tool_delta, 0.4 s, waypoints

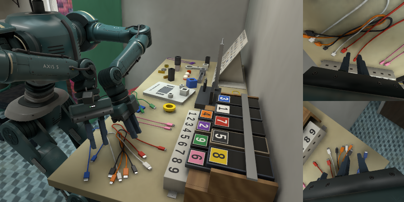R -146 393 517, 22 91 -36, -85 0 -52, 24. L -51 443 639, 38 91 -15, 38 0 93, 21. Base. Camera 503, 0 45 89, 100 -1 0

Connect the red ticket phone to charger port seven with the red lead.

R500500501500500500500 L499500501500500500500 B574512501
